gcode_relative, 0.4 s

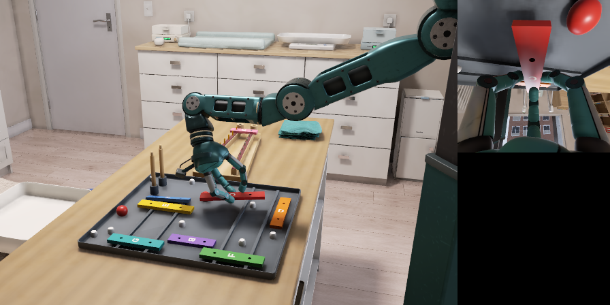R 305 387 837, -16 -53 -83, 71 -65 28, 29, tips 0 -27 152, 19 11 151, -16 9 150. Base. Camera -764 673 1366, 91 -23 -35, -25 -97 0

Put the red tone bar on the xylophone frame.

G91 G1 X48.1 Y19.8 Z4.2 A5.4 B-7.8 C26.4 S14.1
